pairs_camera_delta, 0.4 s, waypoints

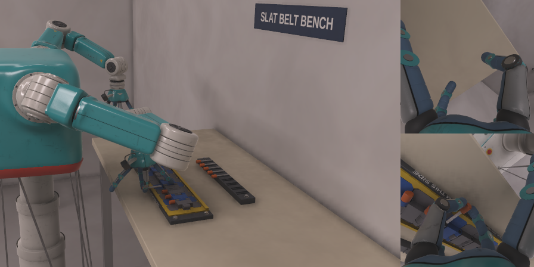R -170 164 1384, 3 95 31, -35 -28 89, 7, tips 0 -10 123, 97 0 107, 0 10 123, -86 0 117. L -330 -58 1836, -2 96 29, -93 8 -35, 62, tips 0 37 123, 97 0 108, 0 -38 123, -96 0 108. Base. Camera 586, 3 -96 -29

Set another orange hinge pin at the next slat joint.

R: position x=+3 y=+3 z=+3 rotation rx=+0.2 ry=-0.1 rz=+0.3 grip=-7 thumb thumb_x=+0 thumb_y=+9 thumb_z=-5 index index_x=+2 index_y=+0 index_z=-2 middle middle_x=+0 middle_y=-13 middle_z=-8 ring ring_x=-2 ring_y=+0 ring_z=-2 | L: position x=+0 y=+0 z=+0 thumb thumb_x=+0 thumb_y=+0 thumb_z=+0 index index_x=+0 index_y=+0 index_z=+0 middle middle_x=+0 middle_y=+0 middle_z=+0 ring ring_x=+0 ring_y=+0 ring_z=+0
